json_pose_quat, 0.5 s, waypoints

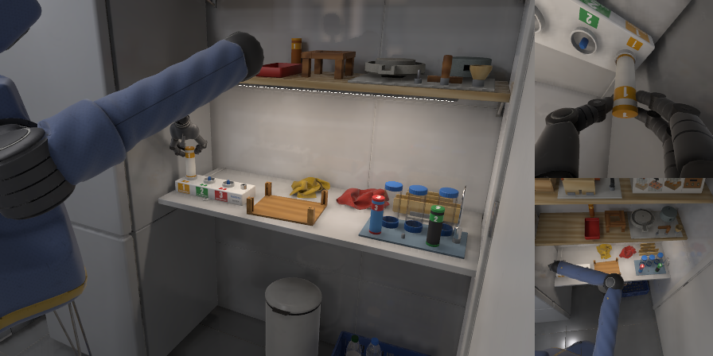R 768 434 172, 40 49 -77, -75 66 3, 30, tips 0 -26 175, 15 28 177, -15 26 177. Base. Camera -46 -1044 652, 60 73 -34, 77 -64 0
{"arm": {"position": [0.768, 0.434, 0.172], "rotation": [0.302, -0.384, 0.860, 0.150], "gripper": 0.030, "thumb": [0.000, -0.026, 0.175], "index": [0.015, 0.028, 0.177], "middle": [-0.015, 0.026, 0.177]}, "base": [0.000, 0.000, 0.000]}

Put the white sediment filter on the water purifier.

{"arm": {"position": [0.769, 0.434, 0.163], "rotation": [0.304, -0.389, 0.857, 0.147], "gripper": 0.015, "thumb": [0.000, 0.001, 0.164], "index": [0.015, 0.002, 0.167], "middle": [-0.015, 0.004, 0.169]}}
